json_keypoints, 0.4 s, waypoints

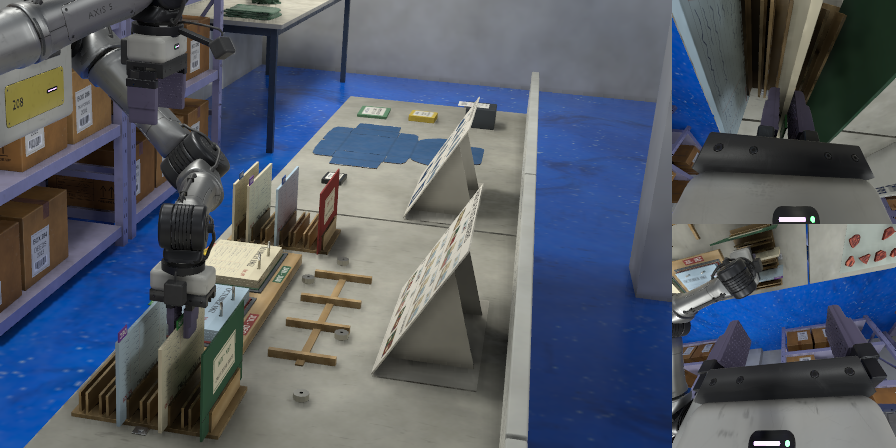R 420 -280 540, 0 0 -100, 0 -100 0, 94. L 416 -159 148, 0 0 -100, 100 1 0, 14. Base. Camera 920 -1575 862, -17 93 -33, 98 20 6
{"right": {"points": [419.6, -280.2, 660.1, 419.7, -223.1, 540.1, 419.6, -337.1, 540.1]}, "left": {"points": [416.3, -158.6, 268.4, 433.2, -158.5, 148.3, 399.1, -158.9, 148.4]}, "base": [0.0, 0.0, 0.000]}

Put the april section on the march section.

{"right": {"points": [419.5, -279.9, 660.1, 419.6, -222.9, 540.1, 419.5, -336.9, 540.1]}, "left": {"points": [416.2, -158.7, 270.8, 426.0, -158.6, 150.8, 406.0, -158.8, 150.8]}}
